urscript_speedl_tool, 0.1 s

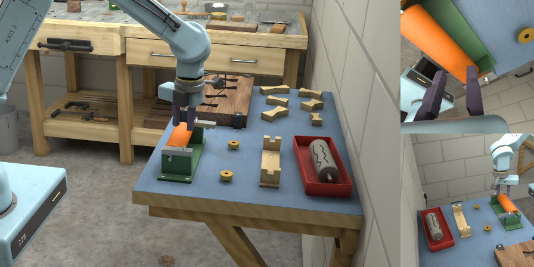R -13 464 1061, 0 100 1, 82 0 -57, 31. Camera 571, 1 42 91, 100 -3 0

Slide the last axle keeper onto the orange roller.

speedl(in_tool([0.129, -0.026, -0.004, 0.00, -0.01, -2.05]), a=5)
rq_move(146)
